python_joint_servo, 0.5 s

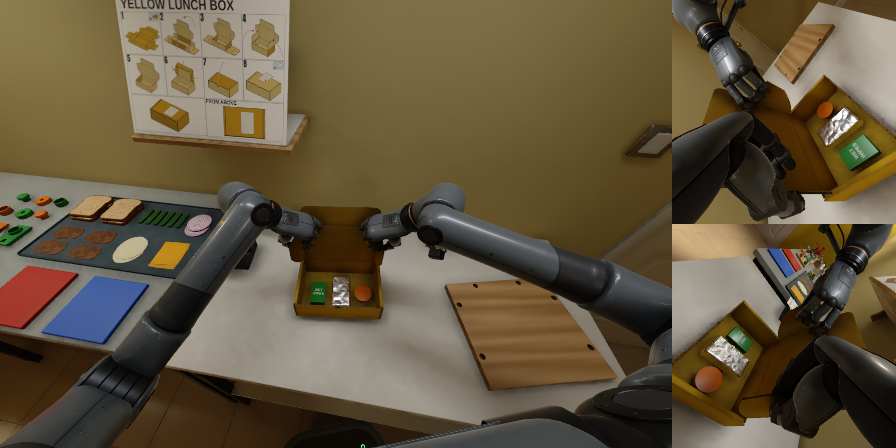R joints 20 69 -34 125 70 -51 -29, 518 -186 995, 26 -8 -96, 29 96 0, 4, tips 17 28 122, 23 46 121, 6 51 123, -15 73 120. L joints 30 22 -29 105 56 -80 -52, 557 14 994, 29 -2 -96, 9 100 0, 25, tips 16 -11 124, 24 -54 125, 6 -51 125, -15 -78 121. Torso joints 753. Base. Camera 129 -13 1508, 68 -10 -72, -15 -99 0
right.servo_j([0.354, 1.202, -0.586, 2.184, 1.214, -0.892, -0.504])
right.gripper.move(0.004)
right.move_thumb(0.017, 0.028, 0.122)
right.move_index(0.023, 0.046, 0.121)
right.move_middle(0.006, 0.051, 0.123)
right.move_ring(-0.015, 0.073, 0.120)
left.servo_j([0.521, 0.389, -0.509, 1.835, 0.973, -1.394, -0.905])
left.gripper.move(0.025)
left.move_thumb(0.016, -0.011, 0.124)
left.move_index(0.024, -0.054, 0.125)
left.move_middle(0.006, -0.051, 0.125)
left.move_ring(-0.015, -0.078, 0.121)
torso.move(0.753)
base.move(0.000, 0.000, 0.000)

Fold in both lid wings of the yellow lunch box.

right.servo_j([0.356, 1.200, -0.586, 2.186, 1.210, -0.894, -0.497])
right.gripper.move(0.000)
right.move_thumb(0.020, 0.052, 0.114)
right.move_index(0.022, 0.031, 0.116)
right.move_middle(0.006, 0.040, 0.120)
right.move_ring(-0.015, 0.069, 0.120)
left.servo_j([0.521, 0.388, -0.510, 1.836, 0.967, -1.394, -0.895])
left.gripper.move(0.000)
left.move_thumb(0.020, -0.050, 0.114)
left.move_index(0.022, -0.035, 0.117)
left.move_middle(0.006, -0.037, 0.119)
left.move_ring(-0.015, -0.072, 0.120)
